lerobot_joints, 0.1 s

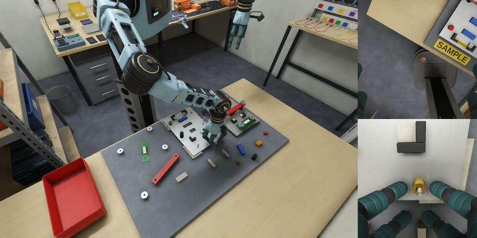R joints 63 40 -100 77 68 -58 -13, 493 -242 45, 7 -4 -100, 51 86 0, 22, tips 18 -18 131, 19 21 131, -19 12 131, -19 -14 131. L joints 96 52 -97 113 -87 87 -29, 436 183 315, 0 0 -100, 0 -100 0, 112, tips 19 66 131, 19 -66 131, -19 -66 131, -19 66 131. Torso joints 867. Base. Camera 550 -733 716, -29 60 -75, 91 42 -1
{"right_j1.pos": 62.8, "right_j2.pos": 40.1, "right_j3.pos": -99.8, "right_j4.pos": 77.4, "right_j5.pos": 68.2, "right_j6.pos": -58.3, "right_j7.pos": -13.1, "right_grip.pos": 20, "right_thumb_x.pos": 18.3, "right_thumb_y.pos": -17.8, "right_thumb_z.pos": 131.3, "right_index_x.pos": 18.6, "right_index_y.pos": 20.6, "right_index_z.pos": 131.3, "right_middle_x.pos": -18.6, "right_middle_y.pos": 12.0, "right_middle_z.pos": 131.4, "right_ring_x.pos": -18.6, "right_ring_y.pos": -14.0, "right_ring_z.pos": 131.2, "left_j1.pos": 96.0, "left_j2.pos": 52.0, "left_j3.pos": -96.7, "left_j4.pos": 113.2, "left_j5.pos": -87.4, "left_j6.pos": 86.7, "left_j7.pos": -29.0, "left_grip.pos": 100, "left_thumb_x.pos": 18.6, "left_thumb_y.pos": 66.1, "left_thumb_z.pos": 131.0, "left_index_x.pos": 18.6, "left_index_y.pos": -66.2, "left_index_z.pos": 131.0, "left_middle_x.pos": -18.6, "left_middle_y.pos": -66.2, "left_middle_z.pos": 131.0, "left_ring_x.pos": -18.6, "left_ring_y.pos": 66.2, "left_ring_z.pos": 131.0, "t1.pos": 867.5, "forward.pos": 0.0, "left.pos": 0.0, "turn_left.pos": 0.0}

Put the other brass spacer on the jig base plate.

{"right_j1.pos": 62.8, "right_j2.pos": 40.1, "right_j3.pos": -99.8, "right_j4.pos": 77.4, "right_j5.pos": 68.2, "right_j6.pos": -58.3, "right_j7.pos": -13.1, "right_grip.pos": 22, "right_thumb_x.pos": 18.3, "right_thumb_y.pos": -18.9, "right_thumb_z.pos": 131.3, "right_index_x.pos": 18.6, "right_index_y.pos": 20.9, "right_index_z.pos": 131.2, "right_middle_x.pos": -18.6, "right_middle_y.pos": 17.4, "right_middle_z.pos": 131.3, "right_ring_x.pos": -18.6, "right_ring_y.pos": -18.1, "right_ring_z.pos": 131.1, "left_j1.pos": 96.0, "left_j2.pos": 52.0, "left_j3.pos": -96.7, "left_j4.pos": 113.2, "left_j5.pos": -87.4, "left_j6.pos": 86.7, "left_j7.pos": -29.0, "left_grip.pos": 100, "left_thumb_x.pos": 18.6, "left_thumb_y.pos": 66.1, "left_thumb_z.pos": 131.0, "left_index_x.pos": 18.6, "left_index_y.pos": -66.2, "left_index_z.pos": 131.0, "left_middle_x.pos": -18.6, "left_middle_y.pos": -66.2, "left_middle_z.pos": 131.0, "left_ring_x.pos": -18.6, "left_ring_y.pos": 66.2, "left_ring_z.pos": 131.0, "t1.pos": 867.4, "forward.pos": 0.0, "left.pos": 0.0, "turn_left.pos": 0.0}
